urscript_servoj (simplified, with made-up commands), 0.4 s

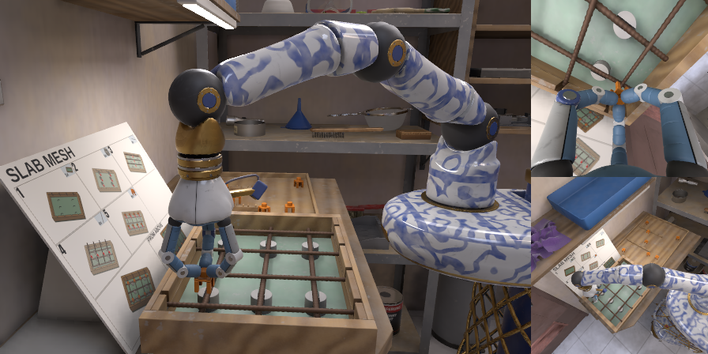R joints -37 59 -2 49 2 73 -56, 565 369 95, 0 0 -100, -2 100 0, 8, tips 0 -11 132, 12 4 133, -11 5 132. Torso joints 527. Base. Camera 452 912 390, 5 -96 -26, -100 -5 1
servoj([-0.6465, 1.0281, -0.0387, 0.8507, 0.0342, 1.2682, -0.9789])
rq_move(240)
set_thumb([0.000, -0.011, 0.132])
set_index([0.012, 0.004, 0.133])
set_middle([-0.011, 0.005, 0.132])
set_torso([0.527])
set_base([0.000, 0.000, 0.0000])

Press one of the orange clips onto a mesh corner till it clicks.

servoj([-0.6474, 1.0637, -0.0360, 0.8206, 0.0356, 1.2504, -0.9757])
rq_move(238)
set_thumb([0.000, 0.006, 0.117])
set_index([-0.014, -0.008, 0.106])
set_middle([0.014, -0.008, 0.107])
set_base([0.000, 0.000, -0.0001])
